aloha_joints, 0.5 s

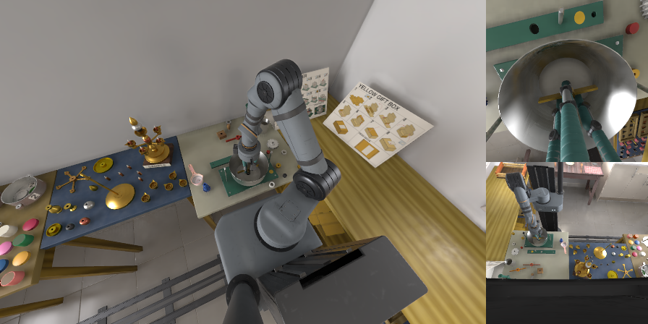R joints 66 -87 37 131 -6 14 -11, 393 -44 73, 1 -1 -100, 51 -86 1, 27. Torso joints 802. Base. Head -22 58. Camera 4 143 822, 49 -20 -85, -37 -93 0
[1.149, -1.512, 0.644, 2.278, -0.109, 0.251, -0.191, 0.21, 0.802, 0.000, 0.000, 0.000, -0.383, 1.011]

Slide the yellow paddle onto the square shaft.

[1.158, -1.519, 0.718, 2.265, -0.105, 0.179, -0.161, 0.15, 0.802, 0.000, 0.000, 0.000, -0.381, 1.008]
